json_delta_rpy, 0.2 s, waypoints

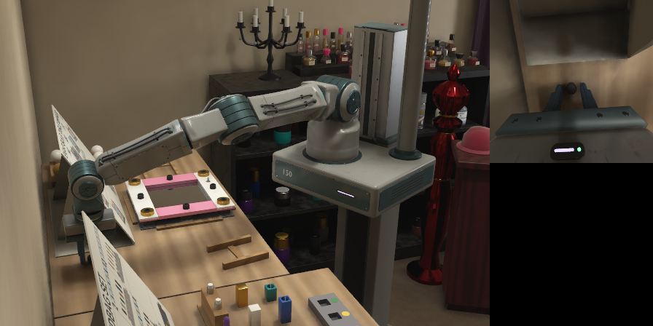R 726 -193 16, -9 -20 -98, -91 43 0, 34. Base. Camera 1373 959 760, -66 -65 -37, -70 71 0

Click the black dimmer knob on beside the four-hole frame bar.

{"arm": {"position": {"x": 0.2, "y": 0.1, "z": 0.2}, "grip": 0.00}}
